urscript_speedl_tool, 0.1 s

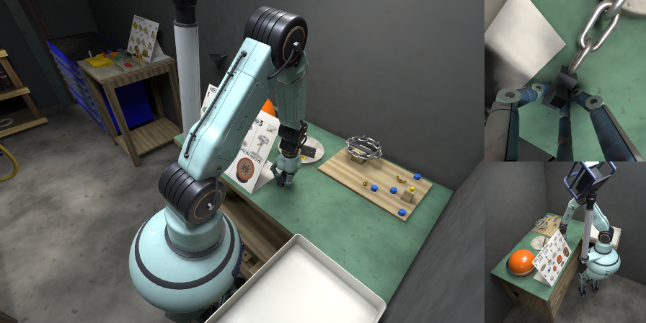R 168 715 693, 3 100 6, 87 0 -49, 15, tips 0 -34 146, 5 2 147, -6 3 146. Base. Camera 738, -1 66 75, 100 1 0

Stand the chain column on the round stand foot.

speedl(in_tool([0.009, 0.006, -0.020, 0.00, 0.00, 0.00]), a=5)
rq_move(229)
set_thumb([0.000, 0.000, 0.000])
set_index([0.000, 0.000, 0.000])
set_middle([0.000, 0.000, 0.000])
set_base([0.000, 0.000, 0.00])
